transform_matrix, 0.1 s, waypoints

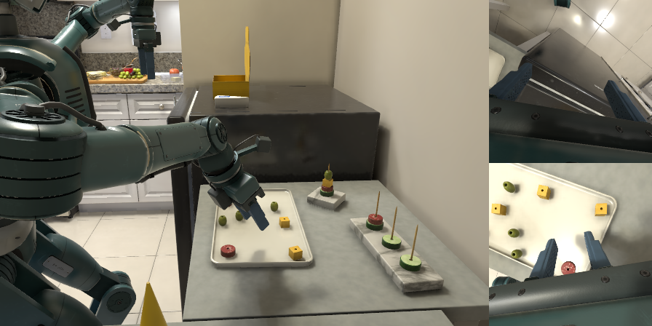R 422 -318 81, 49 10 -87, 20 -98 0, 42. L 329 229 308, 0 0 -100, 0 100 0, 110. Base. Camera 151 -891 430, 38 86 -35, 92 -40 0
right matrix: 0.849 0.198 0.489 0.422 0.172 -0.980 0.099 -0.318 0.499 0.001 -0.866 0.081; gripper: 0.042
left matrix: -1.000 -0.001 -0.001 0.329 -0.001 1.000 -0.001 0.229 0.001 -0.001 -1.000 0.308; gripper: 0.110
base: 0.000 0.000 0.000

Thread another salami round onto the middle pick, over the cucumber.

right matrix: 0.833 0.278 0.479 0.371 0.239 -0.961 0.141 -0.312 0.499 -0.002 -0.867 0.071
base: 0.000 0.001 0.000
